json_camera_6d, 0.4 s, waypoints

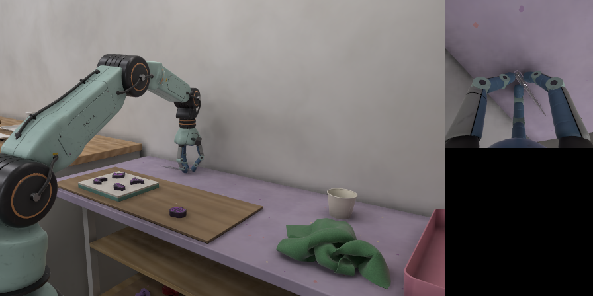R -123 72 1236, 0 98 22, -100 -1 2, 17, tips 0 -16 146, 15 9 147, -14 8 147. Camera 357, 1 -98 -22
{"arm": {"position": [-0.123, 0.072, 1.236], "rotation": [-0.025, 0.220, -0.975, -1.000, -0.009, 0.023], "gripper": 0.017, "thumb": [0.000, -0.016, 0.146], "index": [0.015, 0.009, 0.147], "middle": [-0.014, 0.008, 0.147]}}

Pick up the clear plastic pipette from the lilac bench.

{"arm": {"position": [-0.123, 0.073, 1.237], "rotation": [-0.025, 0.220, -0.975, -1.000, -0.008, 0.024], "gripper": 0.009, "thumb": [0.000, -0.012, 0.145], "index": [0.011, 0.006, 0.144], "middle": [-0.007, 0.004, 0.144]}}
